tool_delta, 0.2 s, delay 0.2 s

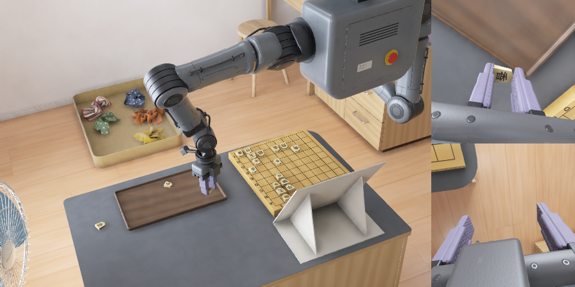R 342 1112 1888, -30 95 13, -41 -25 88, 94. L -104 1229 1419, -1 100 0, 68 0 73, 27. Base. Camera 1305, -4 59 81, 100 7 0

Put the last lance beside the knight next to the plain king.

R500500500 L407567500500500434494 B500500500
